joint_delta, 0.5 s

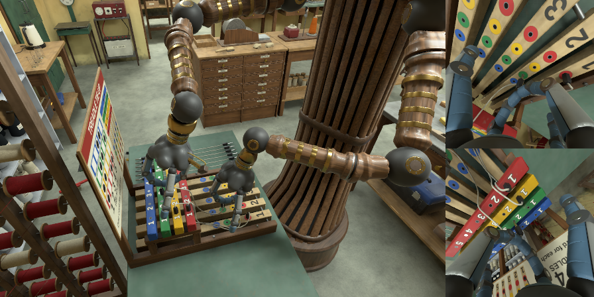R joints 19 87 -107 77 67 -72 92, 857 -80 250, 34 -16 -93, 83 -41 38, 0, tips 0 -6 166, 115 0 178, -1 7 166, -124 0 174. L joints 39 46 -94 101 34 -77 36, 678 12 106, 33 -17 -93, -83 41 -37, 0, tips 0 7 165, 116 0 177, 1 -8 165, -115 0 177. Torso joints 500. Base. Camera 1078 470 853, -51 -58 -63, -75 66 -1

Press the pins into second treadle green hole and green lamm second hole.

R502491498487495509489500t500516485i500500500m501477480r495500497 Lt500485486i500500500m499522481r499500500 B500500500
